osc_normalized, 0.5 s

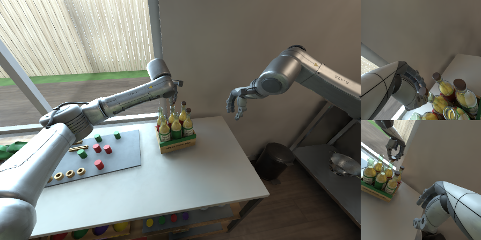R 605 -221 1132, 0 1 -100, 98 18 0, 35, tips 14 25 134, 26 76 136, 7 77 135, -11 44 71. L 770 50 1086, 4 -1 -100, -98 19 -4, 19, tips 16 -32 134, 26 -67 135, 7 -67 135, -11 -47 60. Base. Camera 142 0 1487, 76 1 -65, 1 -100 0

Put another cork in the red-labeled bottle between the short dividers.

[0.000, 0.000, 0.000, 0.000, 0.000, 0.000, 0.33, 0.000, 0.000, 0.000, 0.000, 0.000, 0.000, 0.000, 0.000, 0.000, 0.000, 0.000, 0.000, 0.002, 0.007, 0.000, 0.000, 0.000, 0.000, 0.92, 0.000, 0.000, 0.000, 0.000, 0.000, 0.000, 0.000, 0.000, 0.000, 0.000, 0.000, 0.000, 0.000, 0.000, 0.000]
